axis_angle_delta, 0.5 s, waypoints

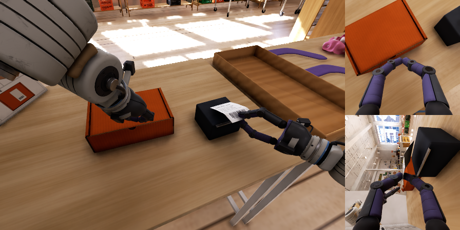R 459 -129 127, 57 82 -7, -4 -5 -100, 0, tips 0 -6 145, 0 7 146. L 402 147 136, 50 0 -87, 0 -100 0, 0, tips 0 7 145, 0 -6 146. Base. Head 9 44. Camera 111 11 448, 71 11 -69, 15 -99 0

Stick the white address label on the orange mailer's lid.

right position: -0.4 -0.3 2.7; rotation: 0.35 -0.07 0.93 0.1; thumb: 0.0 0.5 -0.3; index: 0.0 -0.9 -0.4
left position: 0.0 0.0 0.0; thumb: 0.0 -0.3 -0.1; index: 0.0 0.4 -0.2
base: 0.0 0.0 0.0
